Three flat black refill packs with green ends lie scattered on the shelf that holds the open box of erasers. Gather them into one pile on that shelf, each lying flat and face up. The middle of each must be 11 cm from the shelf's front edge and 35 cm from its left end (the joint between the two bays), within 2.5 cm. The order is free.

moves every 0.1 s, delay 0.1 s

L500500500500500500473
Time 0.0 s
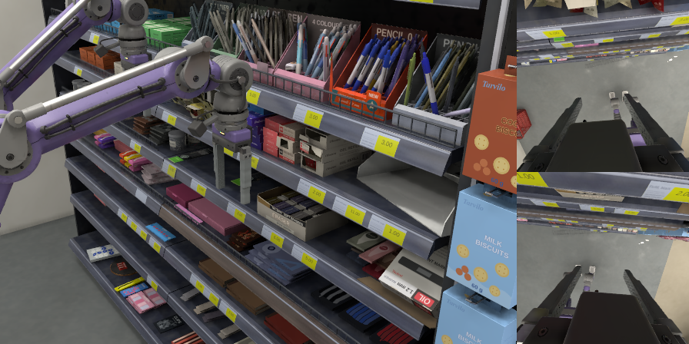C523 R484623502500600500560500420080e398575447 L421603584500600500560500420080e352582528

L504505500501500498500
L510513499503500495500
L518524498506500492500
L525533497509500489500
L529539497511500486500
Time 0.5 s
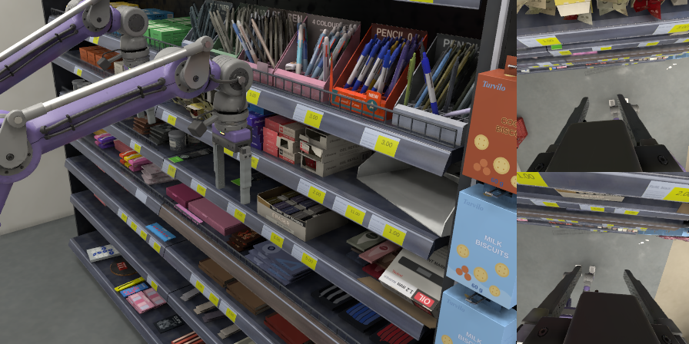C523 R484623502500600500560500420080e398575447 L428612584511599508560500420053e342573519

L530540497511500485500
L530540498511500485500
L531540497511500485500
L531540497511500485500
L531539497511500486500
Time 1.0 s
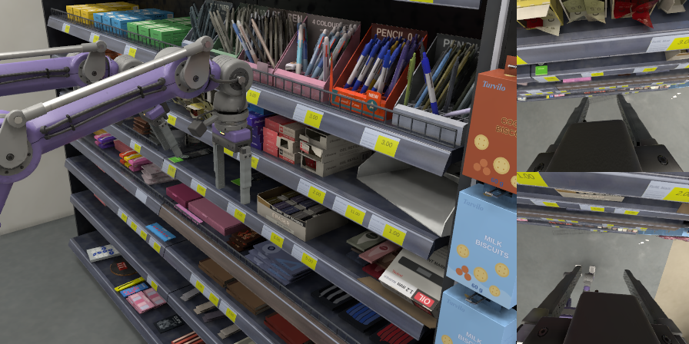C523 R484623502500600500560500420080e398575447 L445634582537588528560500420053e333568510

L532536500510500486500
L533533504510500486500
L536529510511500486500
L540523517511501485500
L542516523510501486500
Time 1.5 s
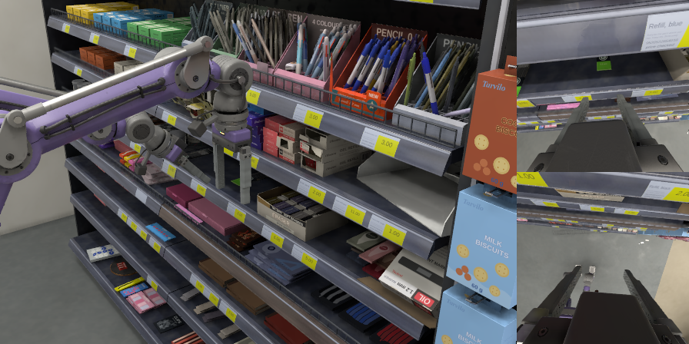C523 R484623502500600500560500420080e398574447 L464651586559568544560500420053e341571514

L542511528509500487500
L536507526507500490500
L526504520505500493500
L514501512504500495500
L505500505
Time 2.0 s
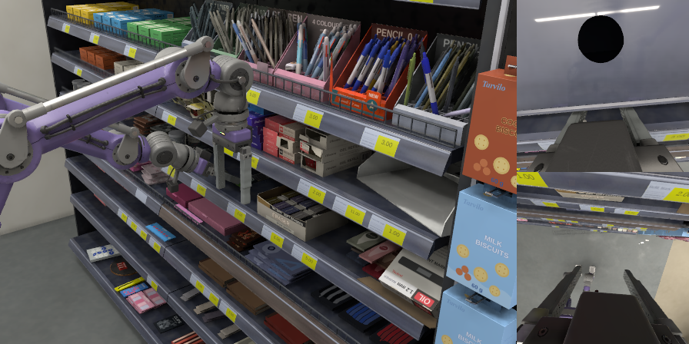C523 R484623502500600500560500420080e398574447 L480655597569552551559500420053e354580521

hold
hold
R505504500502500497473 L506500493
R511508500505500493500 L512501486500499500500
R517513499508500490500 L518501479501499499500
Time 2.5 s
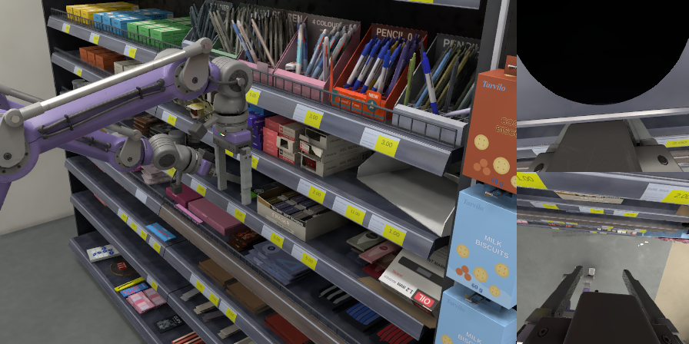C523 R486624502505600503560500420062e396573446 L483655595569551551560500420053e355581520

R522516498510500487500 L520502477501498499500
R525518498511500485500 L517504483501499499500
R525518499511500485500 L512506491
R524517499511500485500 L507507498
R524516499511500484500 L504508501
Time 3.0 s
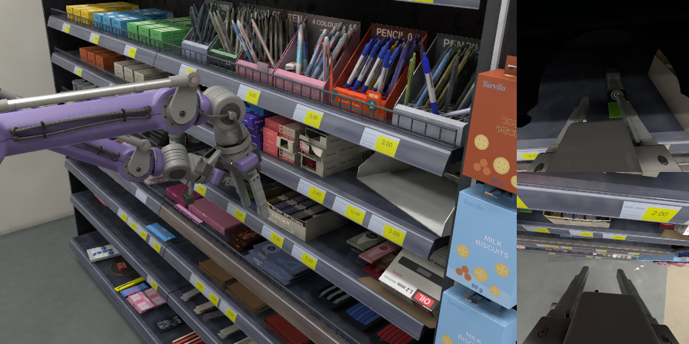C523 R498634501530593522560500420053e388568439 L490657587569549553561500421053e360584519

R524516499512500484500
R525517499512500485500
R526517499511500485500
R525516499511500485500
R526516501511500485500 L501503501500499501500
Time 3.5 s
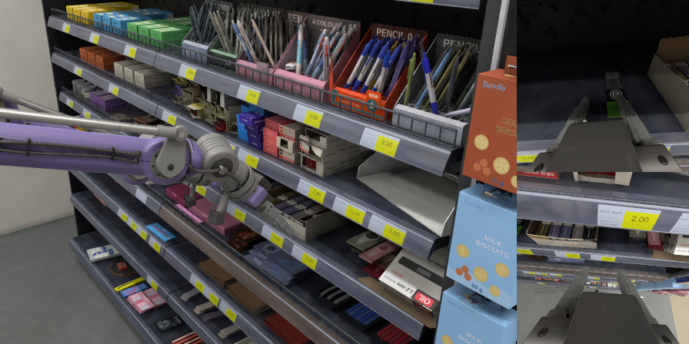C523 R511642501554574540560500420053e385567437 L491658587570549553561499420053e360584519

R529516504511500486500 L501503501
R535516513510500487500
R539514520508500489500
R533511521505500493500
R523507517503500496500 L500503502
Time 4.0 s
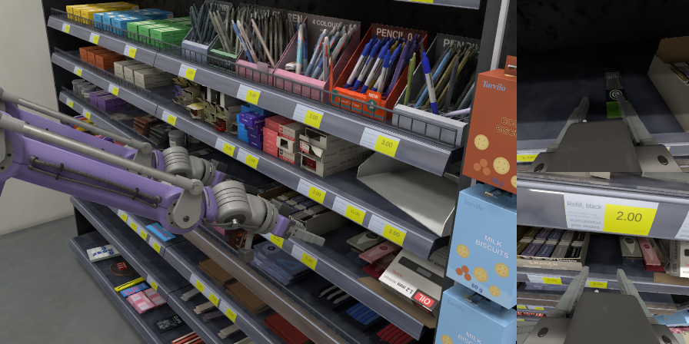C523 R529650507568553551560500420053e399574442 L491658587569549553561499421053e360584519

R511503510
R504501503
hold
hold
R500500501503501502494 L500498501
R500500502506502504500 L500494499
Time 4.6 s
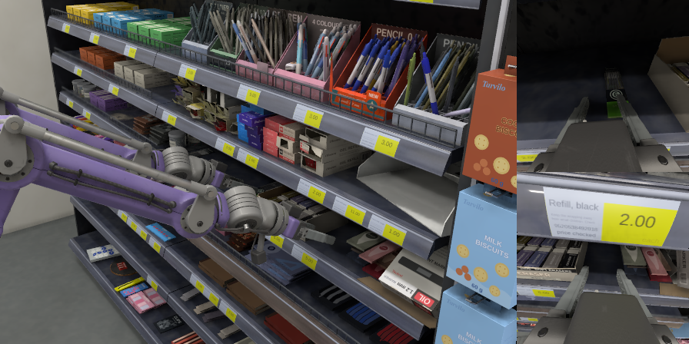C523 R532650510569551551560501420053e402575443 L490658587569549553561499421053e360584519

R500499502510504507500 L502493491
R500499501513505509500 L503495483
R501498501515505510500 L504499482
R501499502515505510500 L504504486500499501500
R501499502515505510500 L504508493
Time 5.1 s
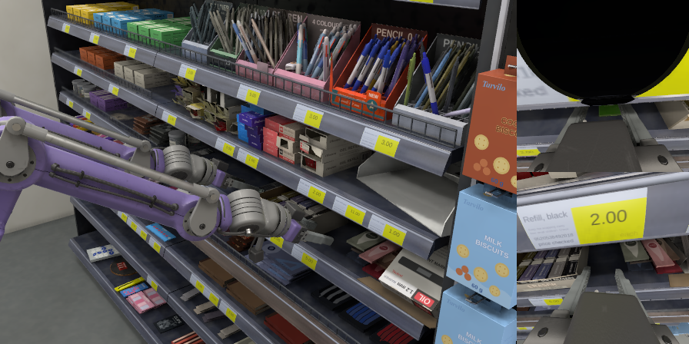C523 R532650510566549557551527418047e403576443 L492656581569549554562500421053e360583516

R500499502515505510500 L503509499500500500487
R500498502515505510500 L502506502500500500500
R500498502515505510500
R501499502515505510500 L500500501500500500496
R501499502515505510500
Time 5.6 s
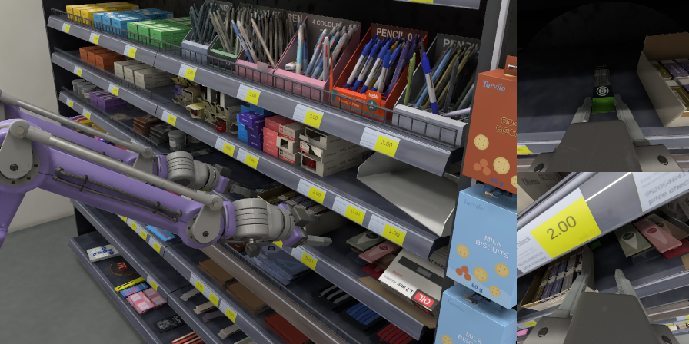C523 R532649511563544564536557426047e405577443 L493658580568550554562500421042e362584517

R501498502515505510500
R501498502515505510500
R501498502515504510500
R501498502515504510500
R501498501515505510500 L498495498
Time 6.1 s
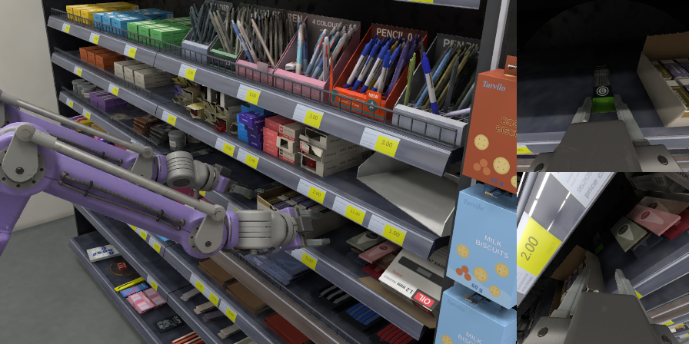C523 R533648513561537570517581443047e407578443 L493658581568550554562500421042e362584517

R501498501515505510500 L495491496
R501498501514505510500 L491490493
R501498501514505510500 L490492491
R501498502515505510500 L493495494
R502498502515505510500
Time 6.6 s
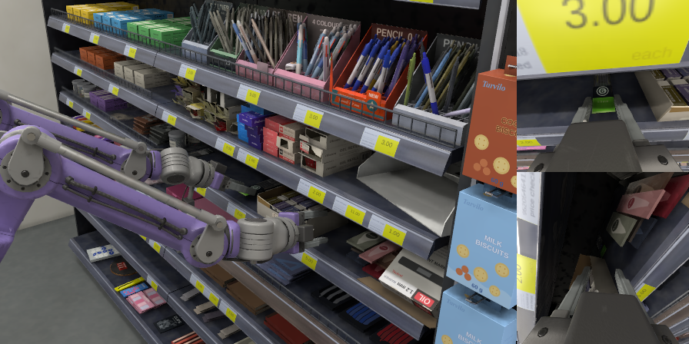C523 R533647513562529573496594467047e409580443 L489654578568550554562500421042e357580515

R504499504515505510500
R508499508514505509500
R518500517509503506500
R528501527505502503500
R532502532
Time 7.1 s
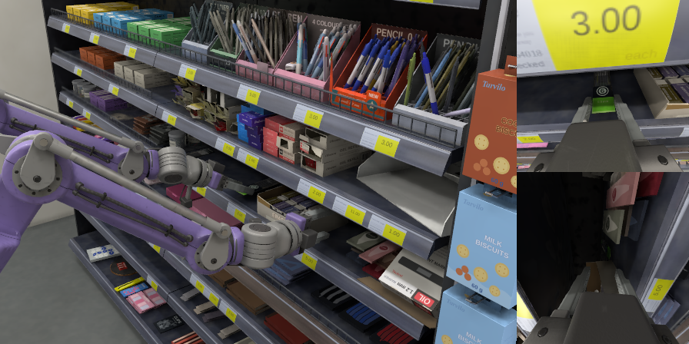C523 R539646519564521574480597490047e415585446 L489654577568550554562500421042e357580515

R532502532
R530501531
R529502529
R525502528500501499500
R521502526501502499500
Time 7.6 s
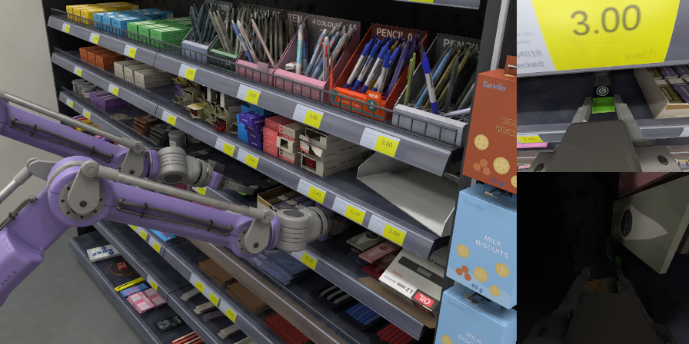C523 R556648535564521574479597491047e426600453 L489654577568550554562500421042e357580515

R519502524501503499500
R517503523
R513506517500502500500
R509508509
R503505504
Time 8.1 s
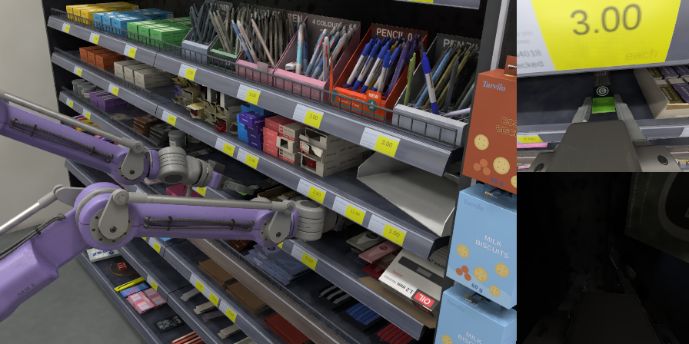C523 R565650547567520572479598492047e432613459 L489654577568550554562500421042e357580515

R501502501
hold
hold
R503501498500501500500 L494502507500501500500
R505501496499502501500 L487503513
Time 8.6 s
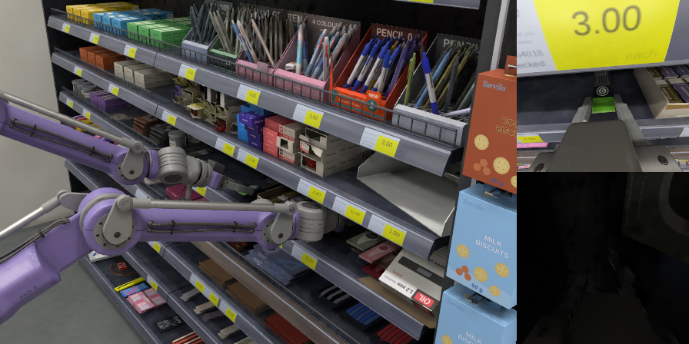C523 R566650547567519571480598493046e432614459 L488654578568550554562500421042e357580515

R505501489499503501500 L486505515500502500500
R502501482499503501500 L489507513500502500500
R493502478499503501500 L495508508
R484502477499503501500 L499508504
R480501477 L501505501
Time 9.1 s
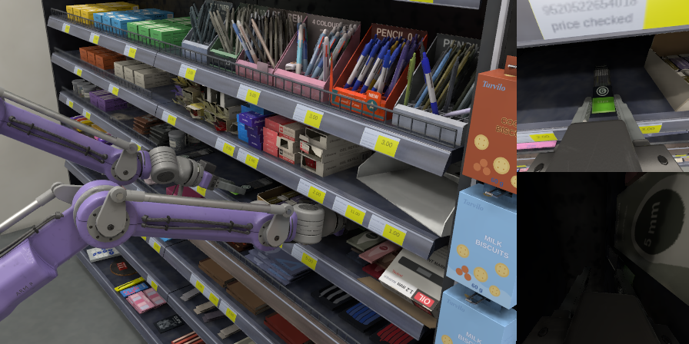C523 R563650539571521567478597493046e429606456 L483658584570549552560500420042e355580517

R480501477499501501500
R480501478499500501500
R479501478499498500500 L500500500
R479501479499496500500
R481501480500496501500
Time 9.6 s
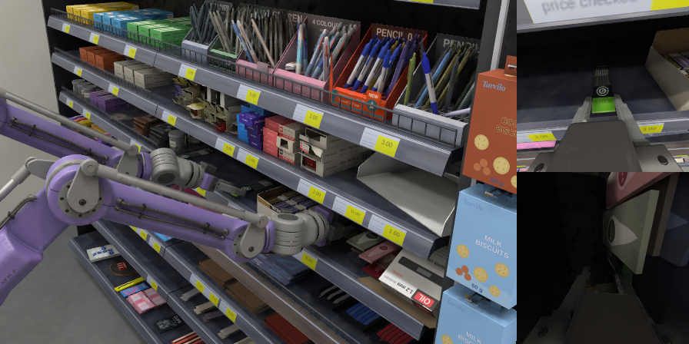C523 R552650527570521569478597492046e422593451 L484658584570550552560500420042e356580517

R485502484
R489501489499498501500
R494501494
hold
R500501500500500500500
